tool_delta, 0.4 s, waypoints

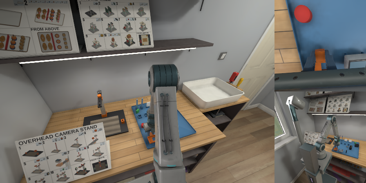R 101 740 467, 0 100 0, 95 0 30, 23. Base. Camera 775, 0 59 81, 100 0 0

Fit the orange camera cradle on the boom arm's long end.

R505491446500500500478 B500500500
